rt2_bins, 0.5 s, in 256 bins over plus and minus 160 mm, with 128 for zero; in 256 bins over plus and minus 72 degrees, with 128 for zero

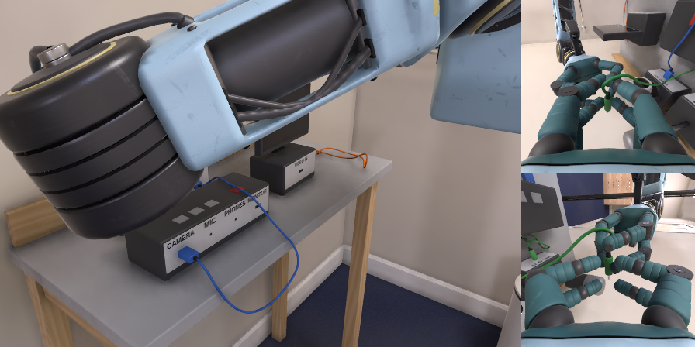R 540 113 260, 2 96 -28, 0 28 96, 14, tips 19 -15 109, 19 15 109, -19 16 109, -19 -16 110. L 519 120 259, 22 -94 -27, 2 28 -96, 0, tips 18 2 132, 19 -8 133, -19 -11 131, -19 11 130. Base. Camera -15 591 417, 56 -73 -40, -79 -61 0

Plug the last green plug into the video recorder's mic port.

0 120 126 98 104 95 145 250 128 133 126 128 123 126 128 122 126 128 134 126 124 130 169 140 128 128 255 128 128 128 128 128 128 128 128 128 128 128 128 128 128 128
